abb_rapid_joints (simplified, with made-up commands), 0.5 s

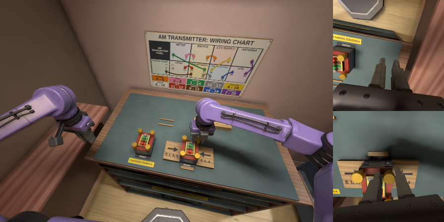R joints 85 40 87 108 -63 -104 -85, 459 -113 108, 0 0 -100, 9 -100 0, 30. L joints 135 90 53 131 -44 -119 76, 370 340 202, 0 0 -100, 10 100 0, 17. Torso joints 764. Base. Head 5 48. Camera 129 7 664, 67 6 -74, 9 -100 0
T_ROB_R: MoveAbsJ [85.2,40.5,87.4,108.4,-62.6,-103.7,-84.6], v10, fine, tool0;
T_ROB_R: g_MoveTo 30.2;
T_ROB_L: MoveAbsJ [135.3,89.9,53.4,130.7,-44.1,-118.7,75.7], v10, fine, tool0;
T_ROB_L: g_MoveTo 16.8;
Set_torso [764.3];
Set_base [0.0,0.0,0.0];
Set_head [5.1,47.9];

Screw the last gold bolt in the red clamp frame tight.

T_ROB_R: MoveAbsJ [80.1,40.6,93.4,108.8,-63.1,-108.9,-136.5], v50, fine, tool0;
T_ROB_R: g_MoveTo 0.2;
T_ROB_L: MoveAbsJ [135.4,89.9,53.6,130.7,-43.7,-119.1,75.9], v10, fine, tool0;
Set_torso [762.5];
